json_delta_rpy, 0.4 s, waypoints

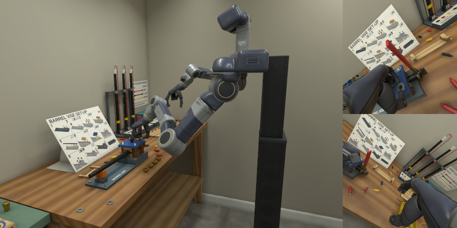R 443 -185 275, 0 0 -100, 100 0 0, 69, tips 15 5 125, 24 89 126, 6 89 126, -10 40 66, -21 39 59. L 544 77 119, 0 0 -100, -100 -9 0, 11, tips 17 -28 107, 18 -64 108, 6 -45 63, -10 -42 56, -22 -42 51. Base. Camera -58 1120 501, 37 -91 -20, -93 -37 -2

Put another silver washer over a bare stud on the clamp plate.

{"right": {"position": {"x": -0.2, "y": -0.1, "z": 0.1}, "thumb": {"thumb_x": 0.0, "thumb_y": 0.3, "thumb_z": 0.0}, "index": {"index_x": 0.0, "index_y": -0.2, "index_z": 0.0}, "middle": {"middle_x": 0.0, "middle_y": 0.1, "middle_z": 0.0}, "ring": {"ring_x": 0.0, "ring_y": -0.1, "ring_z": 0.0}, "little": {"little_x": 0.3, "little_y": 0.1, "little_z": 0.1}}, "left": {"position": {"x": -0.3, "y": -0.3, "z": -5.3}, "grip": 0.00, "thumb": {"thumb_x": 0.0, "thumb_y": -3.5, "thumb_z": -2.0}, "index": {"index_x": 0.7, "index_y": 5.2, "index_z": -2.7}, "middle": {"middle_x": 0.0, "middle_y": 0.0, "middle_z": -0.1}, "ring": {"ring_x": -0.2, "ring_y": -0.2, "ring_z": -0.2}, "little": {"little_x": 0.6, "little_y": -0.2, "little_z": 0.8}}, "base": {"forward": 0.0, "left": -0.1, "turn_left": 0.0}}
